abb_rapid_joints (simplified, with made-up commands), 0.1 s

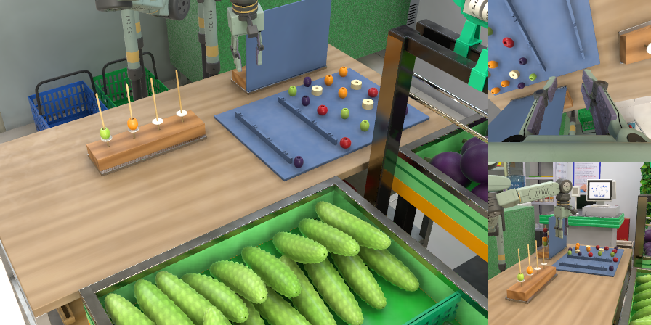R joints 31 114 -75 97 -58 100 67, 643 194 181, -9 6 -99, 8 -99 -6, 44. Torso joints 589. Base. Camera 2050 -5 934, -78 10 -61, 14 99 -1
MoveAbsJ [31.5,113.8,-74.6,96.8,-58.2,99.6,67.4], v10, fine, tool0;
g_MoveTo 43.7;
Set_torso [588.5];
Set_base [0.0,0.0,0.0];

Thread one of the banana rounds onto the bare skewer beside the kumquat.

MoveAbsJ [21.9,112.3,-79.1,94.2,-56.4,98.0,77.2], v400, fine, tool0;
Set_torso [587.5];
